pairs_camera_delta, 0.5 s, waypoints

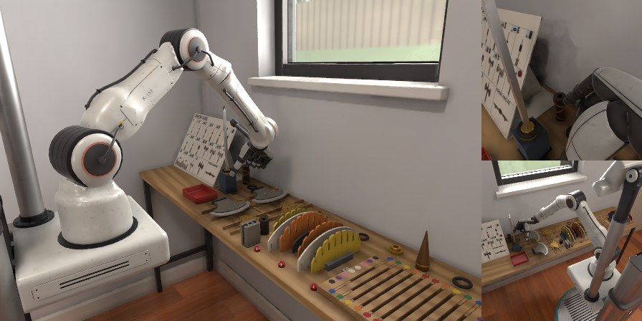R 2 30 1437, -47 71 53, 47 -31 83, 89, tips 22 -9 177, 22 141 179, 9 62 106, -14 57 94, -30 55 85. Base. Camera 555, -4 -96 -29

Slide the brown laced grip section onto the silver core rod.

position x=+10 y=-10 z=+18 rotation rx=+6.6 ry=+8.1 rz=+9.2 grip=-36 thumb thumb_x=-1 thumb_y=+26 thumb_z=+0 index index_x=-1 index_y=-23 index_z=-1 middle middle_x=+0 middle_y=+0 middle_z=+0 ring ring_x=+0 ring_y=+1 ring_z=-1 little little_x=+0 little_y=+0 little_z=+0 | base forward=+0 left=+0 turn_left=+0.0
